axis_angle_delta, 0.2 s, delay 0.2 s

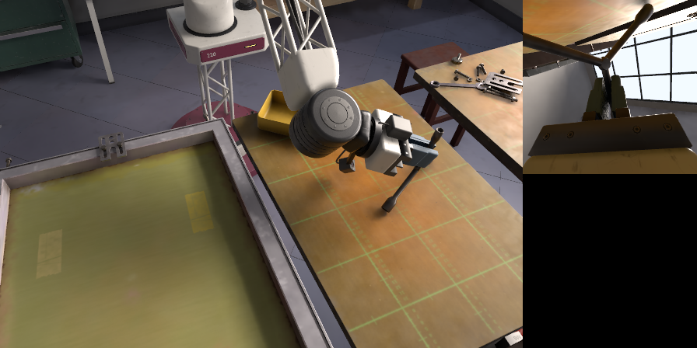R 1159 50 92, 39 86 -33, -90 43 6, 9. Camera 1507 -395 602, -61 25 -75, 38 92 0

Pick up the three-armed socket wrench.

position: 0.1 0.1 -0.4; rotation: -0.28 0.12 0.95 17.8; gripper: 0.9
